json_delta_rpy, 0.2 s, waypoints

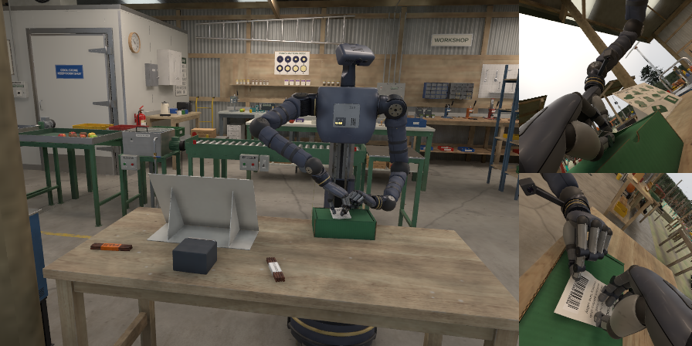R 460 -23 98, 0 4 -100, 8 100 4, 16, tips 15 31 124, 21 62 125, 4 62 125, -13 62 121, -28 64 109. L 394 5 100, 46 -76 -47, -24 40 -88, 0, tips 15 -41 123, 17 -52 124, 7 -45 63, -10 -43 56, -22 -42 51. Base. Camera 2013 -96 611, -96 -17 -23, -17 98 2

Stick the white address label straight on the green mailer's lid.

{"right": {"position": {"x": -0.1, "y": 0.3, "z": -10.3}, "thumb": {"thumb_x": 0.2, "thumb_y": 0.8, "thumb_z": 0.3}, "index": {"index_x": 0.0, "index_y": -0.2, "index_z": 0.2}, "middle": {"middle_x": 0.0, "middle_y": 0.2, "middle_z": 0.1}, "ring": {"ring_x": 0.0, "ring_y": -0.1, "ring_z": 0.0}, "little": {"little_x": 0.1, "little_y": -0.1, "little_z": 0.0}}, "left": {"position": {"x": 1.0, "y": 1.2, "z": 0.0}, "thumb": {"thumb_x": 0.8, "thumb_y": -5.4, "thumb_z": -2.0}, "index": {"index_x": 0.9, "index_y": 5.0, "index_z": -2.3}, "middle": {"middle_x": 0.0, "middle_y": -0.1, "middle_z": 0.1}, "ring": {"ring_x": -0.5, "ring_y": 0.5, "ring_z": 0.5}, "little": {"little_x": 0.5, "little_y": 0.3, "little_z": 0.3}}}
